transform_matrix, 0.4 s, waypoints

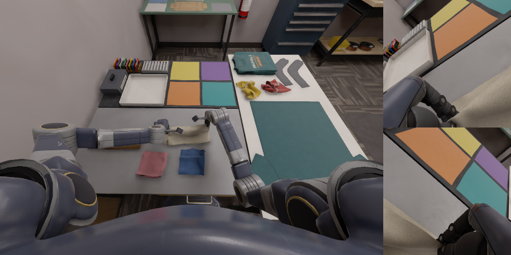R 514 -96 846, -10 -1 -100, 99 7 -10, 0, tips 15 42 126, 26 49 125, 5 49 126, -10 43 56, -22 41 51. L 476 151 829, 5 0 -100, -99 -11 -5, 0, tips 16 -38 125, 26 -49 125, 8 -49 126, -10 -43 56, -22 -42 51. Base. Head 0 60. Camera 100 1 1530, 50 0 -87, 0 -100 0
right matrix: -0.073 0.993 -0.098 0.514 0.997 0.072 -0.006 -0.096 0.001 -0.098 -0.995 0.846; gripper: 0.000; thumb: 0.015 0.042 0.126; index: 0.026 0.049 0.125; middle: 0.005 0.049 0.126; ring: -0.010 0.043 0.056; little: -0.022 0.041 0.051
left matrix: 0.109 -0.993 0.051 0.476 -0.994 -0.109 0.003 0.151 0.002 -0.051 -0.999 0.829; gripper: 0.000; thumb: 0.016 -0.038 0.125; index: 0.026 -0.049 0.125; middle: 0.008 -0.049 0.126; ring: -0.010 -0.043 0.056; little: -0.022 -0.042 0.051
base: 0.000 0.000 0.000
head: 0.002 1.048

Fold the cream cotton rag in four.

right matrix: -0.072 0.992 -0.099 0.530 0.997 0.072 -0.006 -0.095 0.001 -0.099 -0.995 0.821; thumb: 0.018 0.070 0.115; index: 0.020 0.037 0.120; middle: 0.005 0.036 0.119; ring: -0.010 0.044 0.056; little: -0.021 0.041 0.051
left matrix: 0.091 -0.995 0.031 0.489 -0.996 -0.091 0.003 0.153 0.000 -0.031 -1.000 0.810; thumb: 0.017 -0.063 0.115; index: 0.021 -0.038 0.121; middle: 0.005 -0.037 0.119; ring: -0.010 -0.042 0.056; little: -0.021 -0.041 0.051
head: 0.004 1.047
